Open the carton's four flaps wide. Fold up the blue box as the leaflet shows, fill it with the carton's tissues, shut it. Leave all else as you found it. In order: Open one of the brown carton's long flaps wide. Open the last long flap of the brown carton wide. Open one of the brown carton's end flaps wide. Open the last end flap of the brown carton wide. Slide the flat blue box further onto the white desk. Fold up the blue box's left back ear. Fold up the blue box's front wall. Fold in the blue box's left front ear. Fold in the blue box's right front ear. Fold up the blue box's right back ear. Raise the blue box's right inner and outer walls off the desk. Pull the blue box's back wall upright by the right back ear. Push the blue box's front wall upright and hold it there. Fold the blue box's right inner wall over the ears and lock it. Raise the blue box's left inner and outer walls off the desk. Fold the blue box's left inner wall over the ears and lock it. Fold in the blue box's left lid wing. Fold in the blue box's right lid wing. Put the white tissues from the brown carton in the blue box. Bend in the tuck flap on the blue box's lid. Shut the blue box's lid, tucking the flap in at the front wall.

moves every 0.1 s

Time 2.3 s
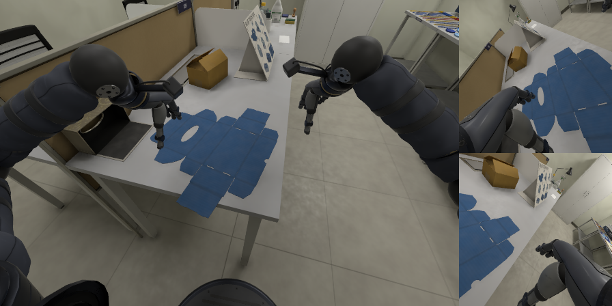C547 R556579361500600500517500599096t515488623i521606624m504606625r487607622l472604602e609565291 L461578346500600500483500401096t515512623i521394624m504394625r488393622l472396602e386563302 E510548

hold
E493500
E473499
E445499
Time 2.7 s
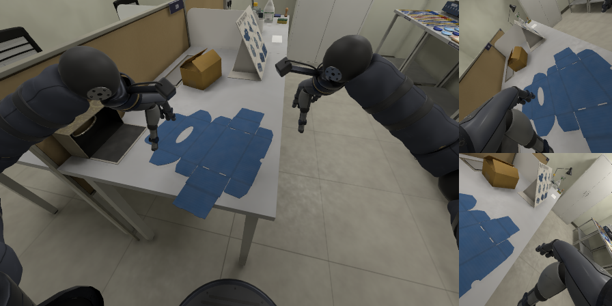C547 R548579364500600500511500599096t515488623i521606624m504606625r487607622l472604602e606565297 L455578343500600500489500401096t515512623i521394624m504394625r487393622l472396602e382563295 E506548

E413498
E384498
E361497
E346497
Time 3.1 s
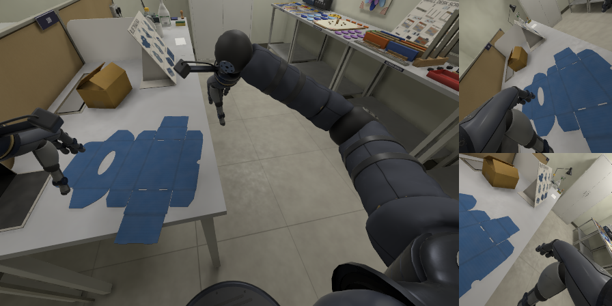C546 R480579370500600500462500593096t515488623i521606624m504606625r487607622l472604602e563565339 L408578308500600500538500407096t515512623i521394624m504394625r487393622l472396602e367563231 E478547

E339497
E342497
E353497
E372498
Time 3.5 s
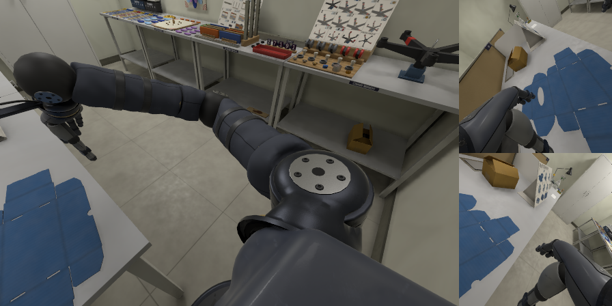C546 R399579327500600500413500549096t515488623i521606624m504606625r487607622l472604602e483566354 L381578233500600500587500451096t515512623i521394624m504394625r487393622l472396602e397564147 E440546

E399498
E432499
hold
hold
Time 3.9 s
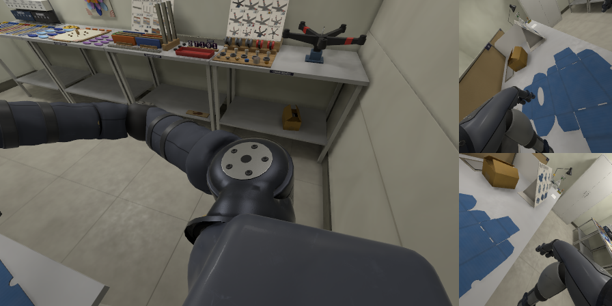C545 R376580294500600500402500522096t515488623i521606624m504606625r487607622l472604602e449566343 L386579198500600500598500478096t515512623i521394624m504394625r487393622l472396602e426564121 E423546

hold
hold
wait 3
R500498500 L500498500
R500494500e500494500 L500494500e500494500
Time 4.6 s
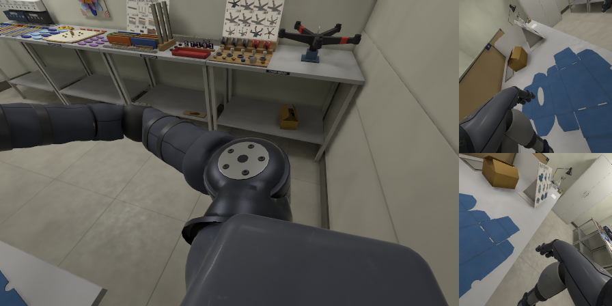C545 R375579292500600500402500521096t515488623i521606624m504606625r487607622l472604602e448566343 L386578197500600500598500479096t515512623i521394624m504394625r487393622l472396602e427564120 E422546

R500487500e500487500 L500487500e500486500
R501480500e500481500 L500480500e500481500
R501474500e499477500 L501474500e499478501
R500475500e499477499 L501475500e499478501
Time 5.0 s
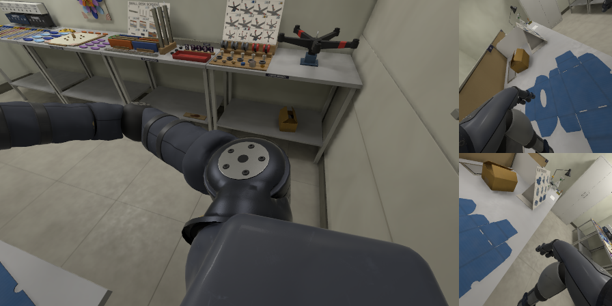C545 R376578292500600500402500521096t515488623i521606624m504606625r487607622l472604602e447565343 L386577197500600500598500479096t515512623i521394624m504394625r487393622l472396602e427563120 E422546

R500477500e500478500 L500477500e499478500
R500481500e500480500 L500480500e500480500
R500481500e500481500 L500481500e500480500
R500481500e500481500 L500481500e500481500
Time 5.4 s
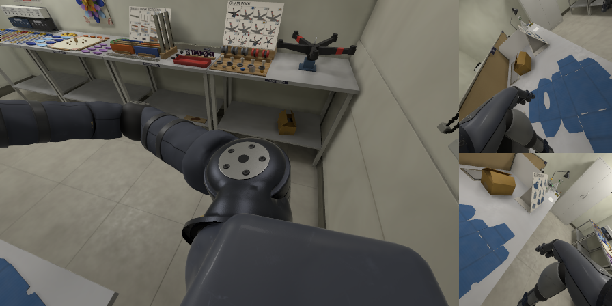C545 R375578292500600500402500521096t515488623i521606624m504606625r487607622l472604602e447565342 L386577197500600500598500479096t515512623i521394624m504394625r487393622l472396602e426563120 E422546

R500482500e500482500 L500482500e500482500
R500483500e501483500 L500483500e500483500
R500481500e501481500 L500481500e500481500
R501479500e500479500 L500479500e500478500
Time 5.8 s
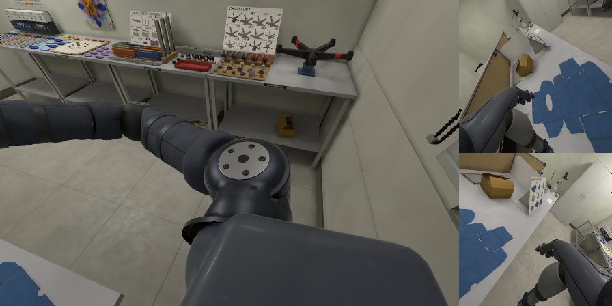C545 R375578292500600500402500521096t515488623i521606624m504606625r487607622l472604602e447565342 L386577197500600500598500479096t515512623i521394624m504394625r487393622l472396602e427563120 E422546

R501481500e500481500 L501481500e500480499
R500487500e501485501 L501487500e501485499
Re502491501 L500494500e502491499
hold
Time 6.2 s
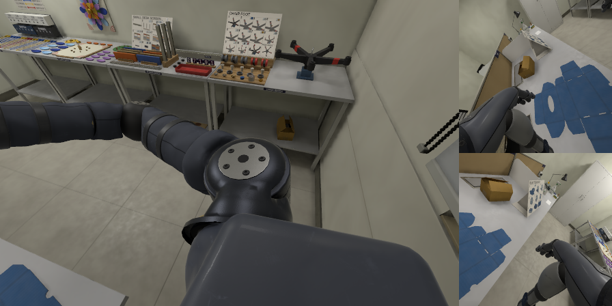C545 R375579292500600500402500521096t515488623i521606624m504606625r487607622l472604602e447565343 L386578197500600500598500479096t515512623i521394624m504394625r487393622l472396602e427564120 E422546

hold
hold
hold
E501500
E515500
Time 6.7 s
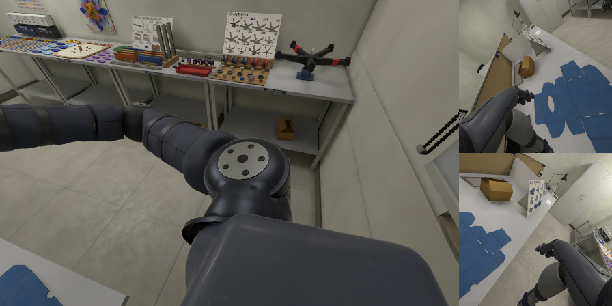C545 R375580292500600500402500521096t515488623i521606624m504606625r487607622l472604602e448566343 L386579197500600500598500479096t515512623i521394624m504394625r487393622l472396602e427564120 E422546

E542501
E577502
E609503
E633504
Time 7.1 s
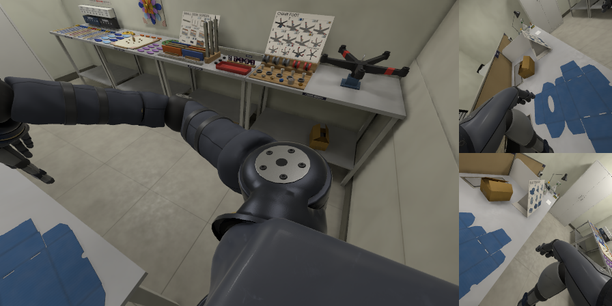C546 R396580323500600500411500546096t515488623i521606624m504606625r487607622l472604602e478566353 L381579229500600500589500454096t515512623i521394624m504394625r488393622l472396602e400564143 E437546

E645505
E646505
E633504
E609503
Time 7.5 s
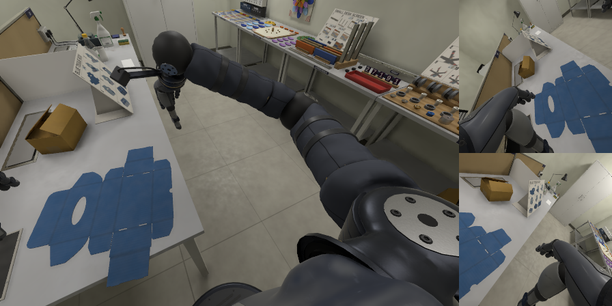C547 R467579368500600500454500589096t515488623i521606624m504606625r487607622l472604602e552565344 L401578299500600500546500411096t515512623i521394624m504394625r487393622l472396602e368563218 E472548

E576502
hold
hold
hold
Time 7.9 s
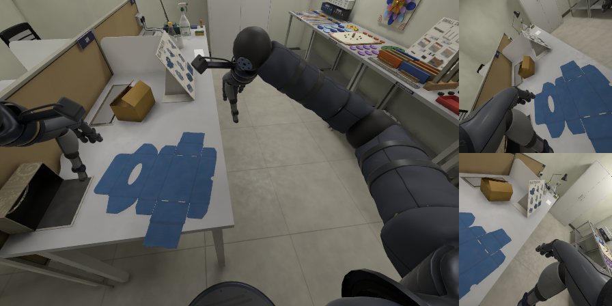C547 R503579372500600500478500598096t515488623i521606624m504606625r487607622l472604602e579565327 L421578323500600500522500402096t515512623i521394624m504394625r488393622l472396602e368563253 E487548

hold
hold
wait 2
B500500498
B500500492
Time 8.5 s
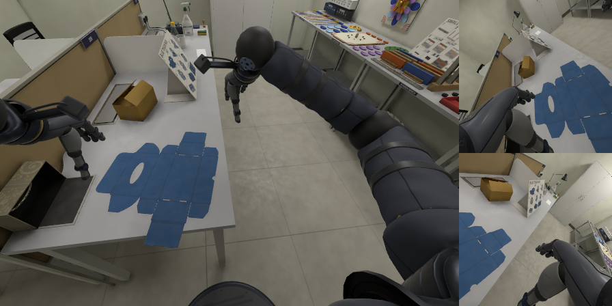C547 R504579372500600500479500598096t515488623i521606624m504606625r487607622l472604602e580565327 L422578323500600500521500402096t515512623i521394624m504394625r487393622l472396602e369563254 E488548

B500500482
L501500500 B500500470
R503500500 L502500501 B500500460
B500500452
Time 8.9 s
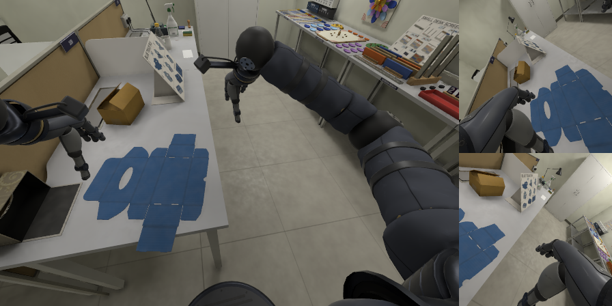C547 R504579372500600500479500598096t515488623i521606624m504606625r487607622l472604602e580565327 L422578323500600500521500402096t515512623i521394624m504394625r487393622l472396602e369563254 E488548

B500500444
L501499500 B500500437
R501499500 B500500431
L501500500 B500500426
